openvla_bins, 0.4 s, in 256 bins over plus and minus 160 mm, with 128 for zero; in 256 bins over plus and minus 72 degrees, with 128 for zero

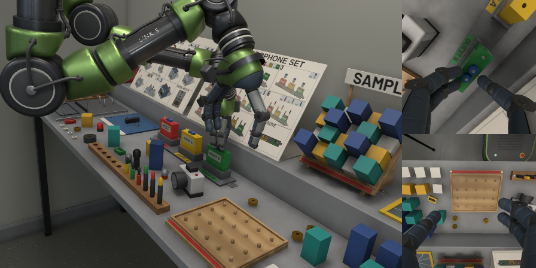R 60 -5 666, -8 93 36, -68 -31 66, 83, tips 0 -50 145, 12 50 147, -12 50 147. L 60 27 1045, -9 95 28, 37 -23 90, 22, tips 0 21 145, 12 -18 147, -12 -19 147. Base. Camera 501, 8 -93 -36

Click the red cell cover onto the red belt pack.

128 128 128 128 128 128 168 128 128 128 128 128 128 128 128 128 124 113 126 128 127 128 41 128 126 128 128 128 128 128 128 128 128 128 128
